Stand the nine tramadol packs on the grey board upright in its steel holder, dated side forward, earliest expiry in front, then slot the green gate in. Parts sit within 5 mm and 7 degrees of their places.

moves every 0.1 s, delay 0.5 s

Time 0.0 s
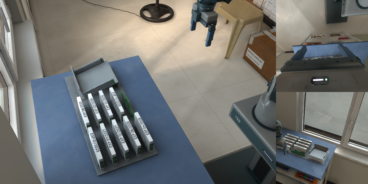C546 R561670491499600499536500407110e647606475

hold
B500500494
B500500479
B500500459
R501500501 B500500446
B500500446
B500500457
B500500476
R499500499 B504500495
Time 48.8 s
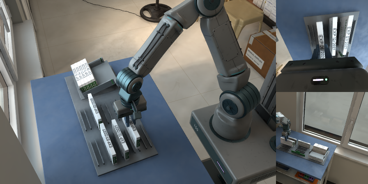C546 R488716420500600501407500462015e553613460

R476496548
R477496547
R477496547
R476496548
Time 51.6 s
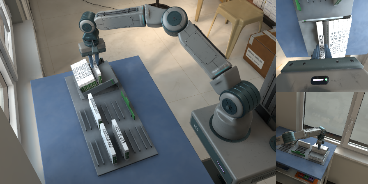C546 R446721503500600500407500463015e533651489

hold
hold
R500499499500500500510
R500499499500500500507
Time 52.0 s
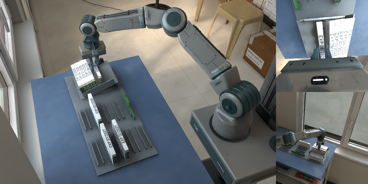C546 R446723503500600500407500463015e533652489

R500500500
hold
R500494500
R500484500
R501477491e503485491
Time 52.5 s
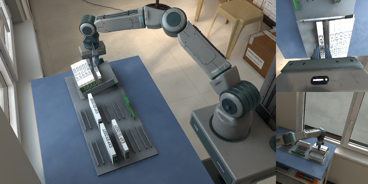C546 R446723503500600500407500463025e532652489

R503477477e505480489
R503485462
R504497454
R504506449
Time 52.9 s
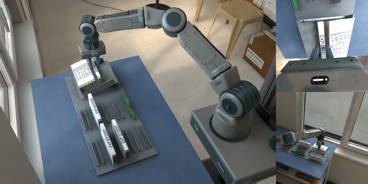C546 R446721503500600500407500463022e532651489

R504508448
R504508448
R504508448
R504508449
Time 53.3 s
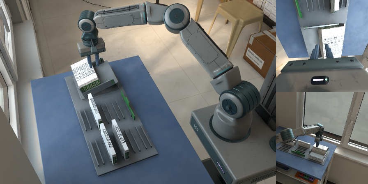C546 R447714492500600501407500463022e535643484

R503508451
R503510460
R502511471
R501509484
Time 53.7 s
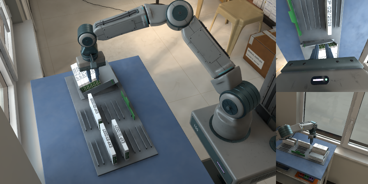C546 R448717470500600501407500463022e534638479

R501505493
hold
hold
hold
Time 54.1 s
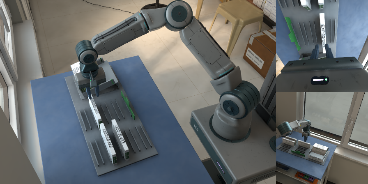C546 R450721451500600501407501463022e531636474

R499509500500500500512
R499518500
R499522500
R500518500
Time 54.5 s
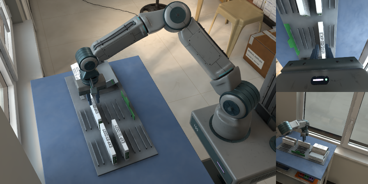C546 R450723448500600501407500463022e531637473

R501511500
hold
hold
hold
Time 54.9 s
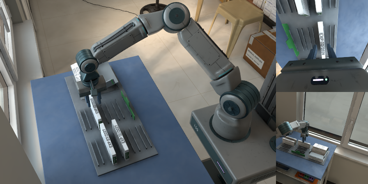C546 R450727448500600501407500463034e529639474

R500499500500500500477
hold
hold
hold
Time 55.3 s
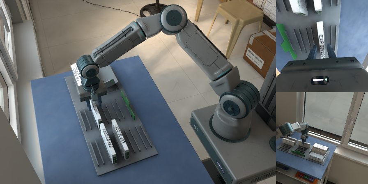C546 R450732448500600501407500463034e528640474

R500494500
R500484499
R500471499
R500460500
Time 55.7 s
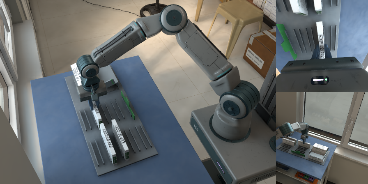C546 R450731448500600501407500463015e528640474

R500453504
R500452511
R501461524e512488500
R501474538
R500486548
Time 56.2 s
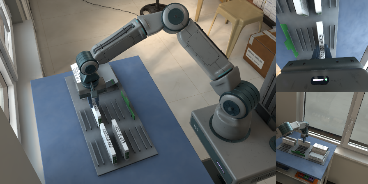C546 R450723448500600501407500463015e531636473

R500493552
R500495553
R500495553
R500496552
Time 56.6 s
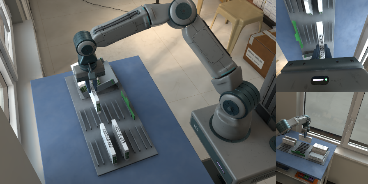C546 R450705455500600501407500463015e536631473

R500497552
R500503548
R500514543
R500522531
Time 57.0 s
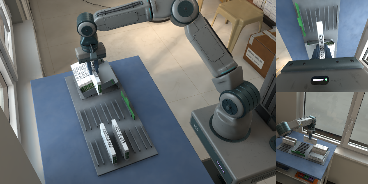C546 R450701477500600500407500463015e538635480

R500524516
R500518504
hold
hold
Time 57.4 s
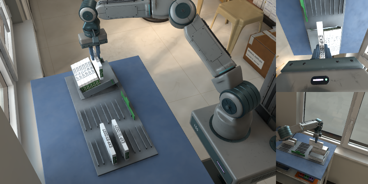C546 R450702498500600500407500463015e537642486

R500499500
hold
R500504500
R499511500
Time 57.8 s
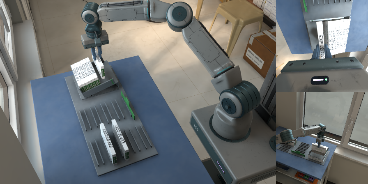C546 R450711504500600500407500463015e537646489

R499518500
R499521501
R500520501
R499516501
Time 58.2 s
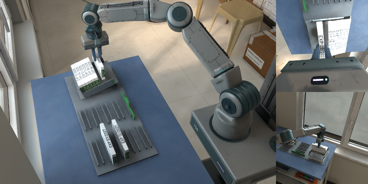C546 R450711504500600500407500463015e537646489

R499510500
hold
hold
hold
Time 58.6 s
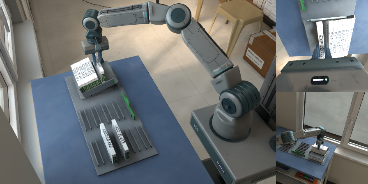C546 R449719505500600500407500463015e536649490

hold
R500500499
hold
hold
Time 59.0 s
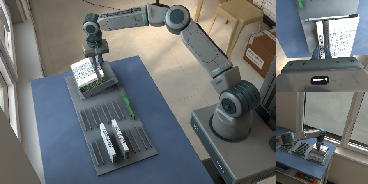C546 R449722505500600500407500463015e536650491

R500500499500500500510
R500500499500500500507
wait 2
R500498500
R500489500
R501479497
R504475485
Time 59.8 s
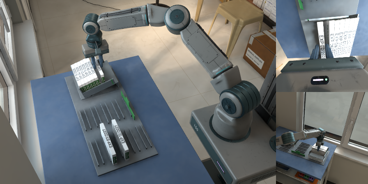C546 R449722504500600500407500463022e536650491

R509477472e511475490
R513487460e514472489
R515496453
R515502450
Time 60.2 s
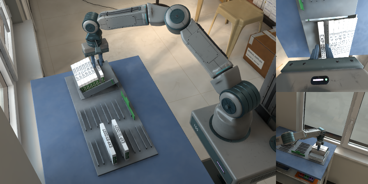C546 R449718504500600500407500463022e536648490

R515503449
R516503449
R516503450
R516503450
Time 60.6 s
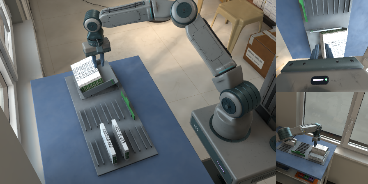C546 R454712489500600501407500463022e541638486

R515503450
R515502450
R515502450
R516503449
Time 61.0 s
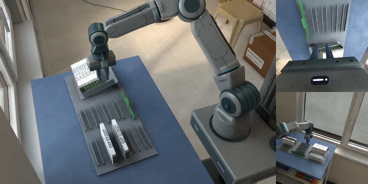C546 R461713467500600501407500463022e545629480

R516503449
R515503449
R515503450
R514506452
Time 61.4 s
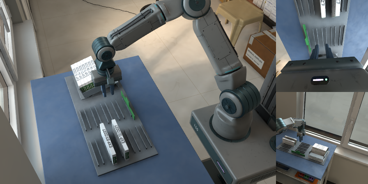C546 R467714446500600501407500463022e545624473

R513510457
R509515471
R505517484
R502512495
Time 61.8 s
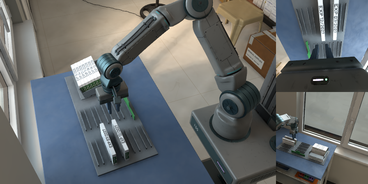C546 R474715424500600501407500463022e544620464

hold
R500500500
hold
R500501500499500500512
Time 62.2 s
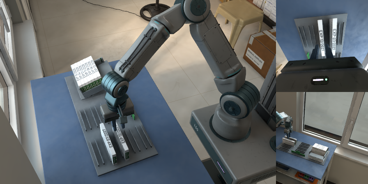C546 R478721411500600501407501462022e539620458

R500505499
R500510499
R500515500
R500517501
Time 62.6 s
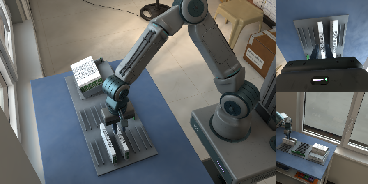C546 R478722411500600501407501462022e539620459

R500515501
R500511500
R501506500
hold
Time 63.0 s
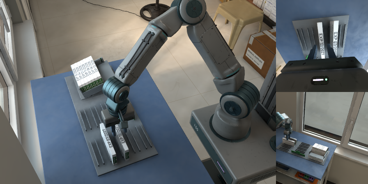C546 R478726410500600500407500462034e537622459

hold
hold
R499500500500500500477
hold
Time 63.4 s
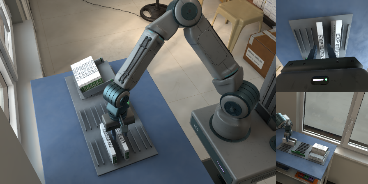C546 R479731411500600500407500462034e534624459

hold
hold
R500494500
R500483500
R500470501
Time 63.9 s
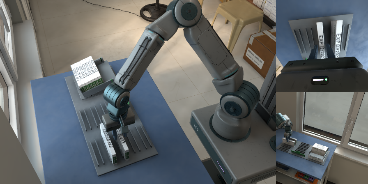C546 R478731411500600500407500462015e534624459

R499459505
R496457516
R492465532
R489476544
R487485550
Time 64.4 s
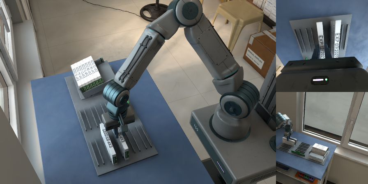C546 R478726411500600500407500462015e538621459

R487490552
R487491553
R486491552
R486491552
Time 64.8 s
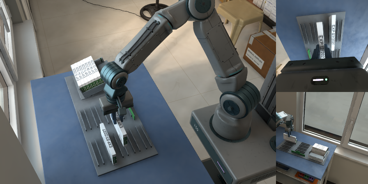C546 R476710420500600500407500462015e547618463

R487491552
R487491552
R486490552
R486491552
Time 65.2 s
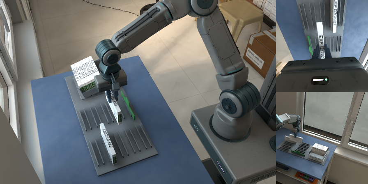C546 R470705442500600500407500462015e550621472

R487491552
R486490552
R486491552
R486493552
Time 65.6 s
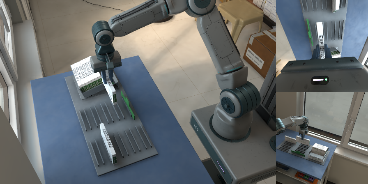C546 R464702464500600499407500462015e549626479

R488504547
R490520536
R493530523
R497529510
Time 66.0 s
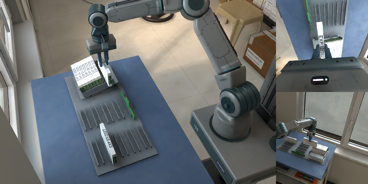C546 R458698487500600499407500463015e546633485

R500520502
R501509499
hold
hold
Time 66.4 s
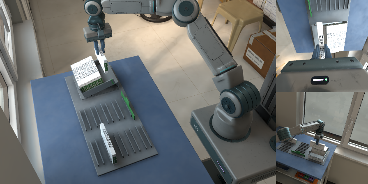C546 R454702504501600499407500463015e540643489

hold
R500507499499500500500
R499515499498500499500e497506501
R499520499498500499500e496508502
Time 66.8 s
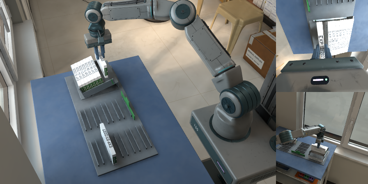C546 R453710506500600500407500463015e540644490

R499520499e498507503
R501517499
R500513499
R500507499
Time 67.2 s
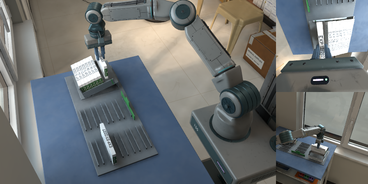C546 R453713506501600498407500463015e539646491

hold
hold
R501499499500500500510
R500499499499500500507
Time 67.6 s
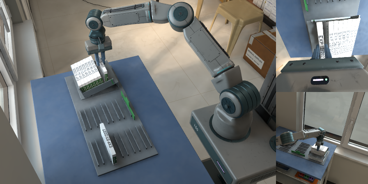C546 R453720505501600498407500463015e539648492

hold
hold
R500499500
R501489500
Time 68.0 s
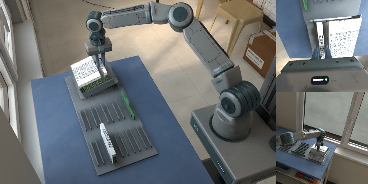C546 R453720505501600498407500463023e539648492

R501479498
R503476485
R504480470
R506489458501500500500
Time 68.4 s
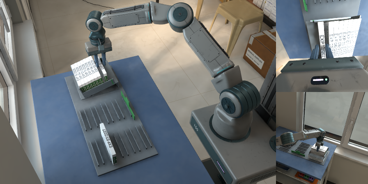C546 R453720505501600497407500463022e539649492

R507499451
R508505448
R507506448
R507506448500500500500
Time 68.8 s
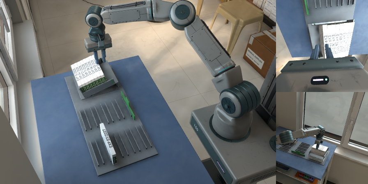C546 R454712499501600497407500463022e541643490

R507505448
R507506448500500500500
R507506448
R507506448501500500500
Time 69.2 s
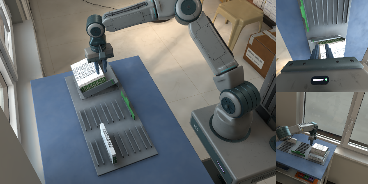C546 R457712478501600498407500463022e543635484

R507505448
R507505447
R507505447
R507505448e488494476
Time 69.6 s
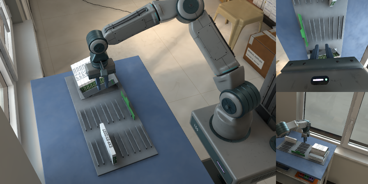C546 R460715456501600499407500463022e542630478

R507506448
R507506450
R506507454
R504508465
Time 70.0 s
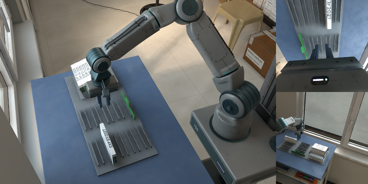C546 R463717433501600500407501463022e538627469

R503510477
R502507490
hold
hold
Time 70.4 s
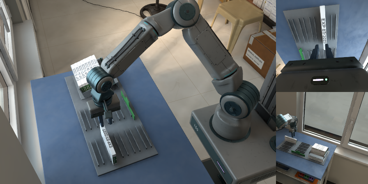C546 R466720412501600500407501463022e532626459

hold
R499509500500500500512
R500518499
R500522499
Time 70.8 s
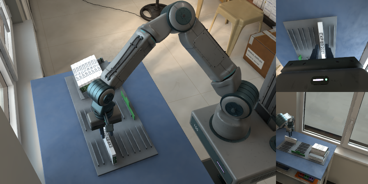C546 R467722406501600500407501463022e529627456

R500518499
R500510501
hold
R500500500
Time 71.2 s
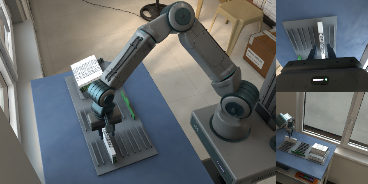C546 R467726406501600500407501463034e528628456

hold
R500500500500499500477
R500500500
R500500500500500500500
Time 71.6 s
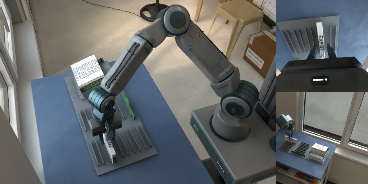C546 R467731406501600500407501463034e526630457

hold
R500498500
R500488500
R500476500
R500463504
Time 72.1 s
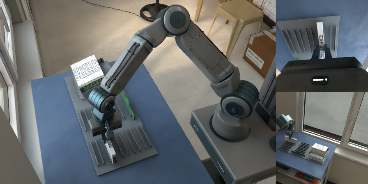C546 R467731406501600500407501462015e526630457

R499455510
R498460527
R496471542
R495482551
R495488554
